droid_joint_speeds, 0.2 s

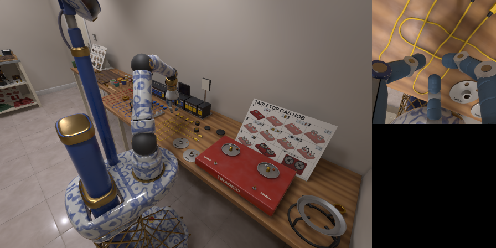R joints -62 29 -27 94 14 60 111, 420 320 130, 1 0 -100, 17 -99 0, 24, tips 0 -20 147, 17 10 146, -17 11 146. Torso joints 529. Base. Camera -168 -584 731, 51 66 -56, 79 -61 1

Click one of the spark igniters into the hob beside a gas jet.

[-0.01, 0.44, 0.42, -0.79, -0.10, 0.31, -0.72, 0.83, 0.000, 0.000, 0.000, 0.000, 0.000, 0.000, 0.000, 0.000, 0.000, 0.000, 0.000, 0.000, 0.00]
